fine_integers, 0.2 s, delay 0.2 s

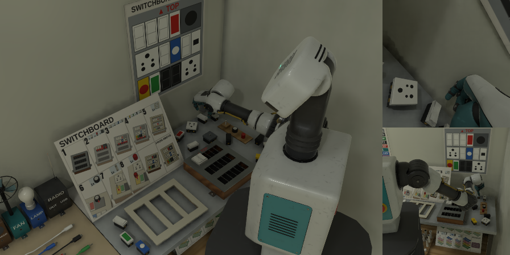R 478 -648 58, 3 -26 -96, 95 -29 11, 35, tips 15 12 125, 15 81 125, 6 43 74, -10 40 66, -21 39 59. Base. Camera -37 599 1051, 33 -71 -63, -91 -42 0
47776,-64783,5844,23493,17078,-1981,3541,1493,1192,12457,1493,8120,12508,632,4347,7404,-950,3984,6567,-2119,3874,5923,0,0,0

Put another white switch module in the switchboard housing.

47826,-64716,4327,23579,16985,-1992,3540,1496,1181,12456,1501,8107,12547,634,4359,7356,-953,3976,6566,-2101,3876,5929,0,9,6
